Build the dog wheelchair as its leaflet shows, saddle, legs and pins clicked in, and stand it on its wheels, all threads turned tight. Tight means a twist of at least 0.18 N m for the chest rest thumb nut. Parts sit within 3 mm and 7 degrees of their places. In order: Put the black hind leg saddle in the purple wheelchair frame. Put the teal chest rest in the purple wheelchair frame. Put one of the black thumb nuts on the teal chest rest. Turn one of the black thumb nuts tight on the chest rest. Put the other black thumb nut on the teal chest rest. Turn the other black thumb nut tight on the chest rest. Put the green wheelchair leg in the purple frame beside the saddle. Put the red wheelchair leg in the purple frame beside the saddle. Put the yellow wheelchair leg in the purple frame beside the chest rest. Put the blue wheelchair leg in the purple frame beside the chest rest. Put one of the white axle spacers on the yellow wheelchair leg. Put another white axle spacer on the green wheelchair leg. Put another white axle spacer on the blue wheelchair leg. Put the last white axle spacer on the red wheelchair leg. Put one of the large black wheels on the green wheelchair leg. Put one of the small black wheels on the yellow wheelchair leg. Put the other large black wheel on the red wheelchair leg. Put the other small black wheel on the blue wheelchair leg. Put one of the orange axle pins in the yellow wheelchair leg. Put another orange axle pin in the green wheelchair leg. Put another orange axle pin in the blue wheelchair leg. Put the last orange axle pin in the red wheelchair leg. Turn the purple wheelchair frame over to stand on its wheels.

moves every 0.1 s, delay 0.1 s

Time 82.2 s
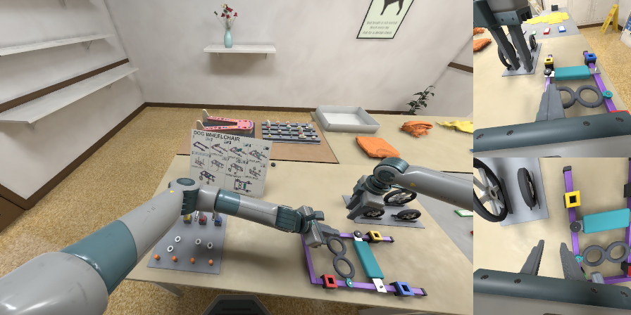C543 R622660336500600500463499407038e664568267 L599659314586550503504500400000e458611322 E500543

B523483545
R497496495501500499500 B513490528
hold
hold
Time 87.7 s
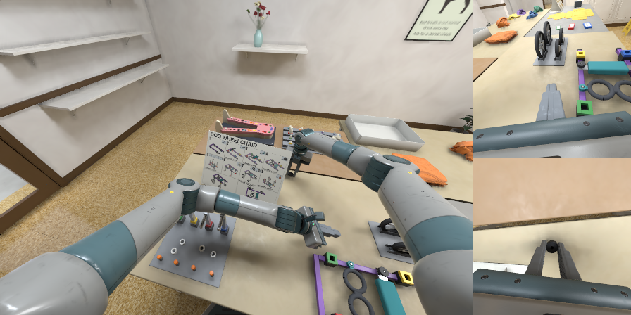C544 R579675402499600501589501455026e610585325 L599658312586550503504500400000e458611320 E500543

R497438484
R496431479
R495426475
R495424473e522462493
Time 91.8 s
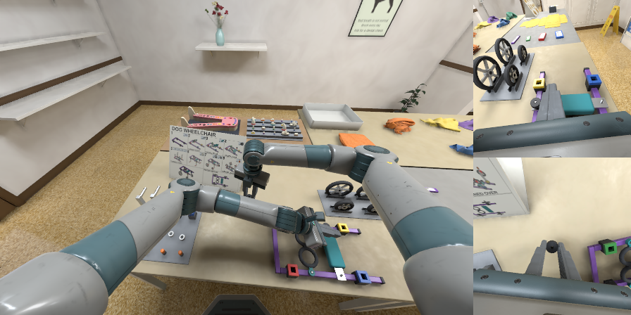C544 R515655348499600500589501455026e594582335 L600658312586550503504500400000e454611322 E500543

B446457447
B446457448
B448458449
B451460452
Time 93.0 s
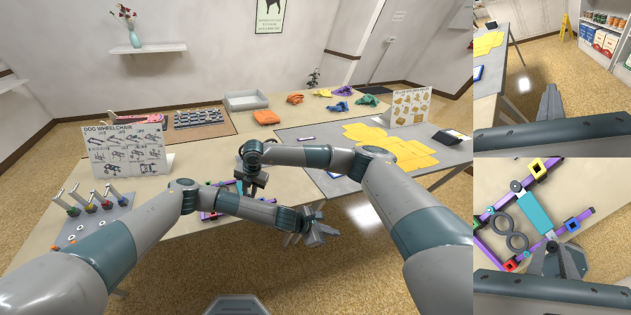C543 R514655350499600500589501455026e597582332 L599659313586550503504500400000e457611322 E500543

hold
hold
hold
hold
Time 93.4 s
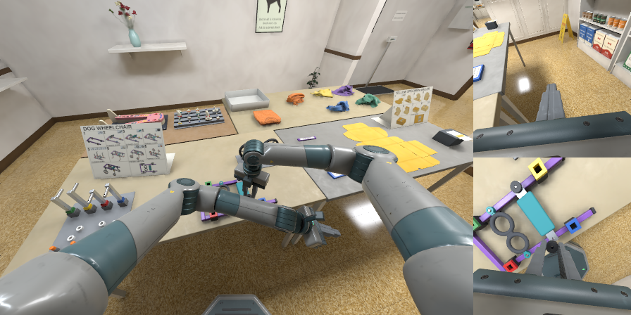C544 R515655349499600500589501455026e598582331 L600658312586550503504500400000e458611320 E500543

hold
hold
L485498498500499500500
L471498495
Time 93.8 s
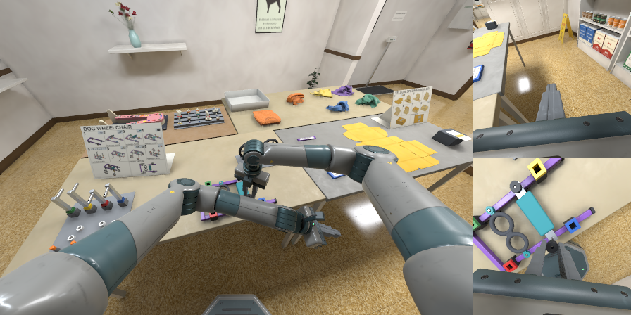C544 R515655349499600500589501455026e598582331 L599658312586550503504500400000e457611321 E500543

L449497492500497500500
L433496490500497500500
L422496490500496500500
L419496489500496500500
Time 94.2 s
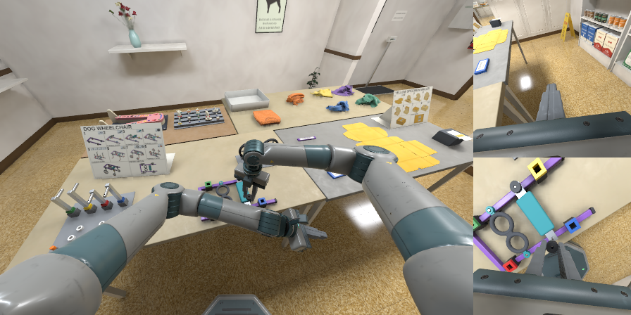C544 R515655349499600500589501455026e598582331 L582658310586551506507500400000e444615319 E500543

R500499499 L419496489500496500500
L419496489500496499500
L420497492500496499500
L420497496500496500500
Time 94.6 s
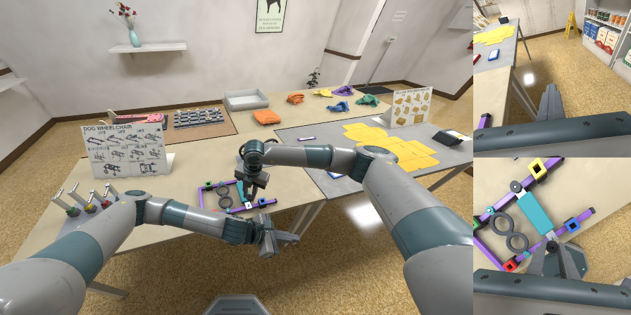C544 R515655349499600500589501455026e599582331 L555656306586551511512500401000e418618313 E500543

L424497506500497500500e422484470
L428498517500497500500
L434499532500496500500
L440499545500496500500
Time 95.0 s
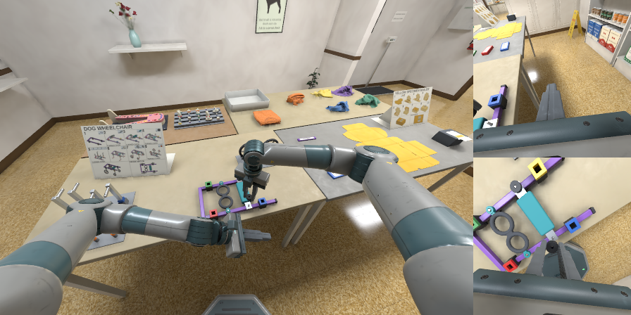C544 R516655349499600500589501455026e599582331 L530656309585551514516500401000e391614303 E500543

L447499556500496500500
L452499563500496500500
L455499567500496500500
L455499569500496500500
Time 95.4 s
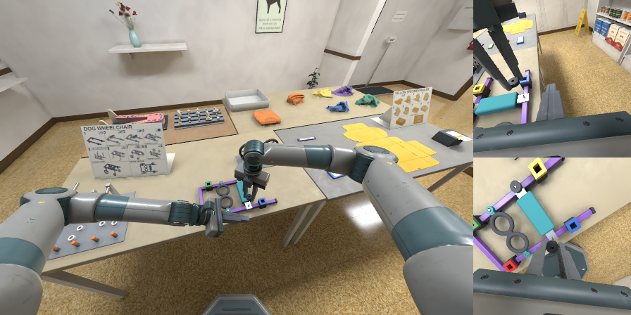C544 R516655349499600500589501455026e599582331 L511656327584550518521500402000e376598301 E500543

L456498569500496500500
L456499568500496500500
L461504561500496500500
L467510551500496500500
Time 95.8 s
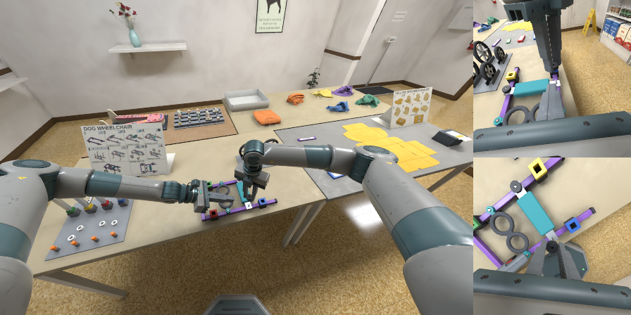C544 R516655349499600500589501455026e599582331 L496656350584550522525500403000e373578307 E500543

L477520535e513495512
L485528522
L493529510
L497525503
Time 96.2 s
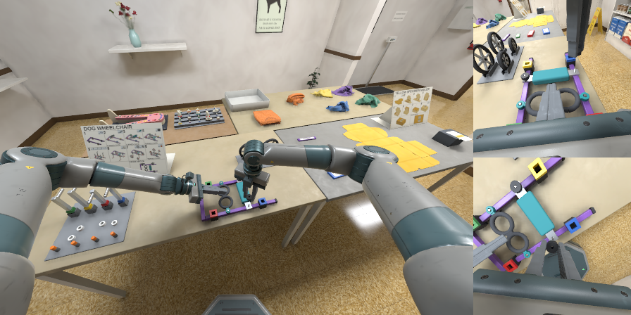C544 R516655349499600500589501455026e599582331 L487663362584549524528500404000e376573312 E500543

L500517500
R501499499500499500500 L500511499
R500499499500493500500 L501505499
R500499499500486500500
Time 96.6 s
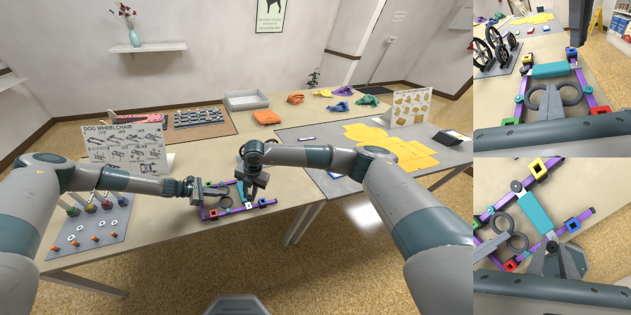C544 R516655349499600500590501457026e599582331 L487668363584549524528500404000e378578312 E500543

R500500500500476500500 L500505499
R501500500500467500500
R501500499500462500500
R501499499500460500500
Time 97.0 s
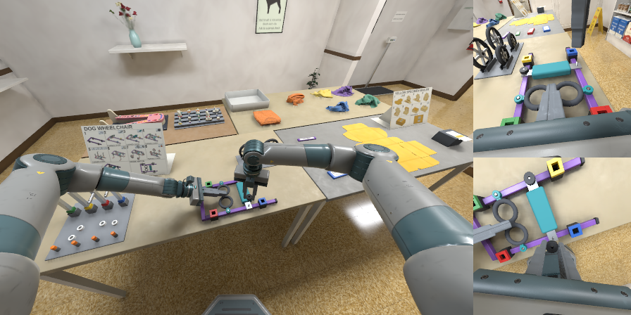C544 R516655349500600500599500484026e599581332 L487668363584548524528500404000e378578312 E500543

R501499499500460500500
R501498500500460500500
R501499500500459500500
R501499500500459500500
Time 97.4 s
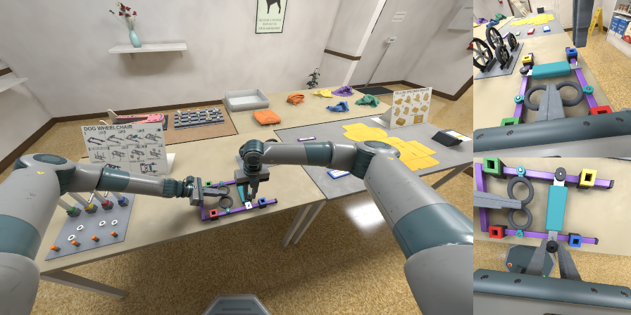C544 R516655349500600500595500530026e599579332 L487668363584548524528500404000e378578312 E500543

R501499499500459500500e499490503
R501499499500460500500
R501499499500460500500
R500499500500460500500
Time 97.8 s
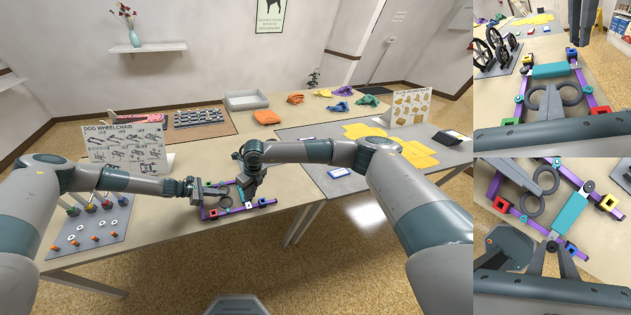C544 R516654349500600500570500571026e599575333 L487668363584548524528500404000e378578312 E500543

R501499500500459500500
R501500499500459500500
R501500499500459500500
R501500499500460500500
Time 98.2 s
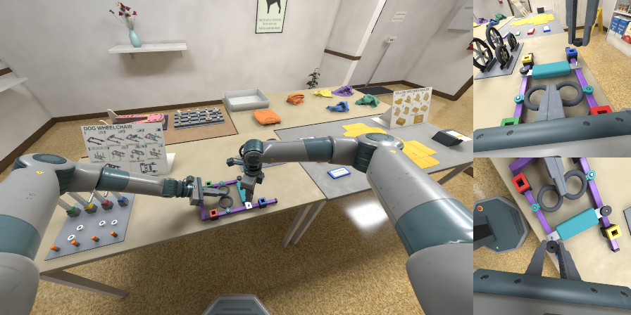C544 R516654349500600500529500596026e598573334 L487668363584548524528500404000e378578312 E500543

R501499500500460500500
R501499500500460500500e498492502
R500499500500459500500
R501499499500459500500
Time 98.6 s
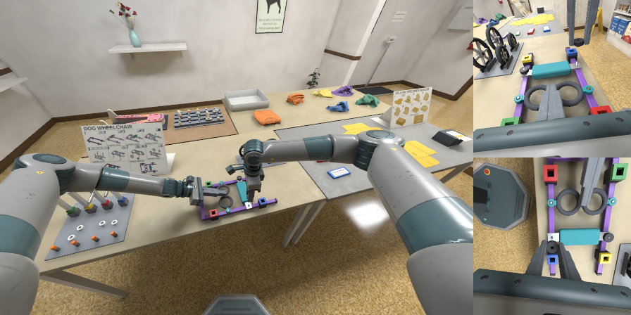C544 R516654349500600500482500598026e598571334 L487668363584548524528500404000e378578312 E500543

R501500499499459500500
R501499499499459500500
R501499500500460500500
R501499499500460500500
